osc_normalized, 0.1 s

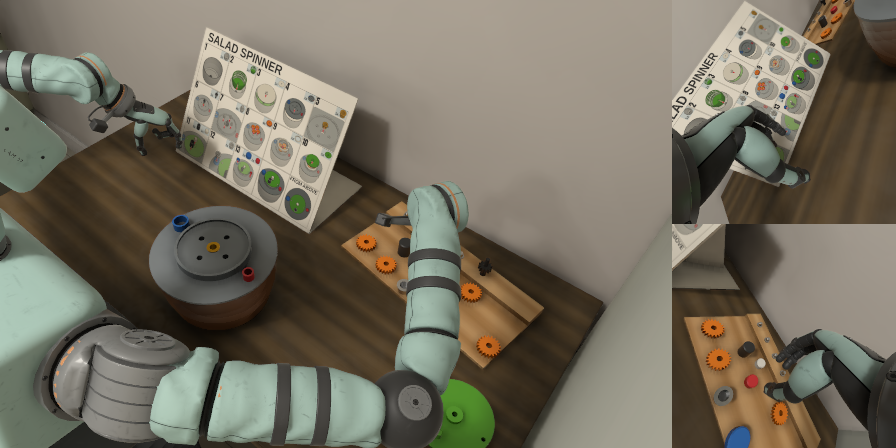R 616 -311 130, 0 1 -100, 95 30 0, 31, tips 13 17 104, 20 61 105, 5 61 105. L 482 252 127, 0 0 -100, -86 51 0, 39, tips 13 -4 105, 13 -74 105, 5 -37 62. Base. Camera -8 -572 878, 54 40 -74, 62 -78 3

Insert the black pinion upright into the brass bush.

[0.088, -0.096, -0.024, 0.000, 0.000, -0.112, 0.22, 0.000, 0.000, 0.000, 0.000, 0.000, 0.000, 0.000, 0.000, 0.000, 0.000, 0.000, 0.000, 0.000, 0.000, 0.000, 0.05, 0.000, 0.000, 0.000, 0.000, 0.000, 0.000, 0.000, 0.000, 0.000, 0.000, 0.000, 0.000]
